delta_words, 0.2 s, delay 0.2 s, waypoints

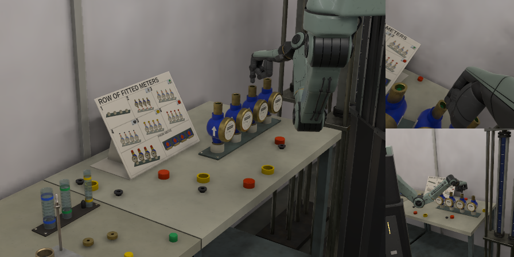R 247 714 2350, -31 94 16, -65 -33 68, 0, tips 27 53 97, 23 59 149, 8 52 90, -13 48 80. Base. Camera 941, 0 37 93, 100 0 0

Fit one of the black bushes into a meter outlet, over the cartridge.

R up 7 away 1 tipaway 0t500500501i500499500m500500500r500500501 B500500501
